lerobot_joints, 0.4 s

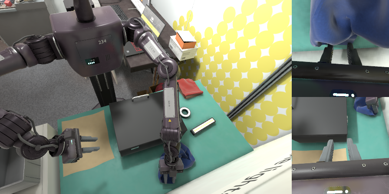R joints 109 62 -109 104 -48 36 60, 506 -144 251, 5 70 -71, 100 -8 0, 30. L joints 83 11 -125 43 -27 8 -64, 753 116 19, 51 -20 -84, 37 93 0, 30. Torso joints 712. Base. Camera 743 -65 848, -50 30 -82, 44 90 6
{"right_j1.pos": 109.0, "right_j2.pos": 62.3, "right_j3.pos": -108.7, "right_j4.pos": 104.4, "right_j5.pos": -48.0, "right_j6.pos": 35.9, "right_j7.pos": 60.4, "right_grip.pos": 28, "left_j1.pos": 83.4, "left_j2.pos": 11.3, "left_j3.pos": -124.9, "left_j4.pos": 43.1, "left_j5.pos": -26.9, "left_j6.pos": 7.7, "left_j7.pos": -64.0, "left_grip.pos": 27, "t1.pos": 712.3, "forward.pos": 0.0, "left.pos": 0.0, "turn_left.pos": 0.0}

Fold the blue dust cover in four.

{"right_j1.pos": 109.0, "right_j2.pos": 62.2, "right_j3.pos": -108.7, "right_j4.pos": 104.2, "right_j5.pos": -48.0, "right_j6.pos": 36.0, "right_j7.pos": 60.4, "right_grip.pos": 28, "left_j1.pos": 82.5, "left_j2.pos": 10.7, "left_j3.pos": -125.1, "left_j4.pos": 41.6, "left_j5.pos": -26.5, "left_j6.pos": 8.0, "left_j7.pos": -64.2, "left_grip.pos": 27, "t1.pos": 712.3, "forward.pos": -0.2, "left.pos": 0.2, "turn_left.pos": 0.0}
